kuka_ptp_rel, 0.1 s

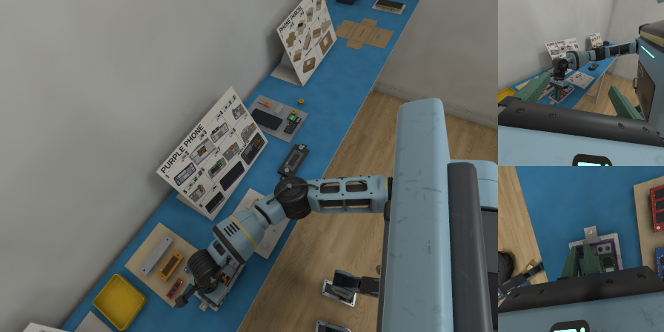R joints 92 -4 -79 57 -100 72 -17, 538 127 877, -2 37 -93, 96 -25 -12, 12. L joints 26 47 40 123 -50 86 -42, 341 329 1188, 29 -94 -16, -95 -26 -15, 110. Torso joints 450. Base. Camera 337 77 1760, 24 -44 -87, -95 -31 -10

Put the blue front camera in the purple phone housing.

R: PTP_REL {A1 0.00, A2 -0.06, A3 -0.01, A4 -0.04, A5 -0.01, A6 0.00, A7 0.02}
R: GRIP(9.0)
